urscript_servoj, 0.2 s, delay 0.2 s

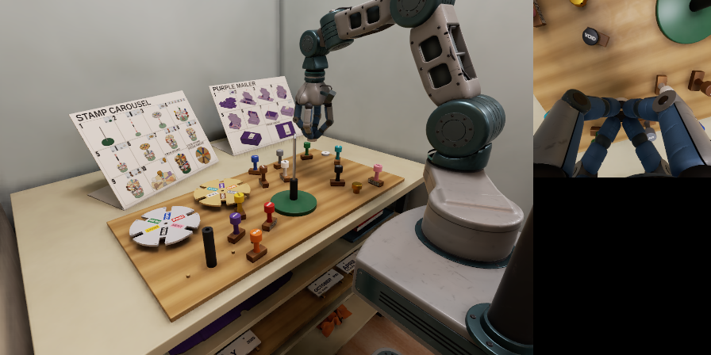R joints 56 -59 22 91 1 66 -26, 567 -116 165, 1 -1 -100, 88 48 1, 11, tips 0 -16 156, 14 0 155, 0 14 156, -16 0 155. Torso joints 584. Base. Camera -85 543 452, 73 -53 -43, -60 -80 -2
servoj([0.9714, -1.0312, 0.3881, 1.5842, 0.0227, 1.1567, -0.4607])
rq_move(238)
set_thumb([0.000, -0.016, 0.156])
set_index([0.014, 0.000, 0.155])
set_middle([0.000, 0.014, 0.156])
set_ring([-0.016, 0.000, 0.155])
set_torso([0.584])
set_base([0.000, 0.000, 0.0000])

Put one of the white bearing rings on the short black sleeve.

servoj([0.8872, -1.1380, 0.1668, 1.6447, 0.0229, 1.3278, -0.2718])
rq_move(255)
set_thumb([0.000, -0.003, 0.149])
set_index([-0.006, 0.000, 0.143])
set_middle([0.000, -0.007, 0.142])
set_ring([0.003, 0.000, 0.144])
set_base([0.000, 0.000, 0.0001])
